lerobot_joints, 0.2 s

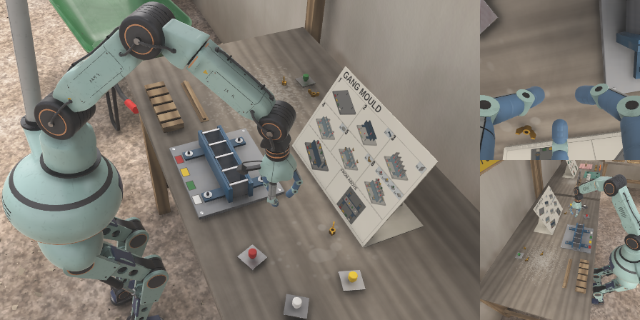R joints 47 33 87 9 51 -92, 383 -414 96, 6 -4 -100, 76 65 2, 38, tips 0 -27 146, 24 13 146, -24 14 146. Torso joints 256. Base. Camera -124 -1120 1076, 35 62 -70, 87 -49 0
{"j1.pos": 46.8, "j2.pos": 32.9, "j3.pos": 86.5, "j4.pos": 9.4, "j5.pos": 51.1, "j6.pos": -92.2, "grip.pos": 27, "thumb_x.pos": 0.0, "thumb_y.pos": -27.0, "thumb_z.pos": 146.0, "index_x.pos": 23.7, "index_y.pos": 13.0, "index_z.pos": 146.2, "middle_x.pos": -23.5, "middle_y.pos": 13.5, "middle_z.pos": 146.4, "t1.pos": 255.6, "forward.pos": 0.0, "left.pos": 0.0, "turn_left.pos": 0.0}

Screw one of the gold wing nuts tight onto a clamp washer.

{"j1.pos": 46.9, "j2.pos": 41.0, "j3.pos": 73.3, "j4.pos": 9.4, "j5.pos": 54.0, "j6.pos": -105.7, "grip.pos": 27, "thumb_x.pos": 0.0, "thumb_y.pos": -27.1, "thumb_z.pos": 146.0, "index_x.pos": 23.7, "index_y.pos": 13.2, "index_z.pos": 146.1, "middle_x.pos": -23.8, "middle_y.pos": 13.2, "middle_z.pos": 146.3, "t1.pos": 255.6, "forward.pos": 0.0, "left.pos": 0.0, "turn_left.pos": 0.0}
